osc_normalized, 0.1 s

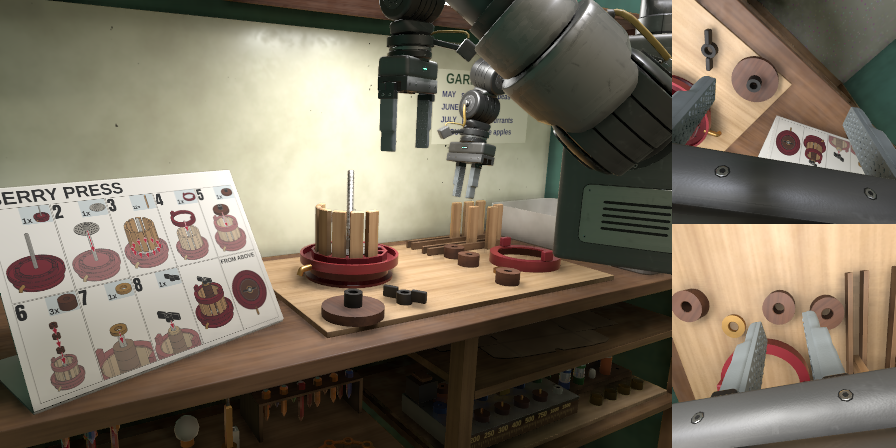R 438 -365 990, 6 19 -98, 91 -41 -3, 32. L 363 134 1132, 0 0 -100, 0 100 0, 110. Base. Camera 14 876 1169, 53 -83 -20, -84 -54 2

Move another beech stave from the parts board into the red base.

[0.014, -0.155, -0.003, -0.030, 0.032, -0.011, 0.42, 0.000, 0.000, 0.000, 0.000, 0.000, 0.000, -1.00, 0.000, 0.000, 0.000]
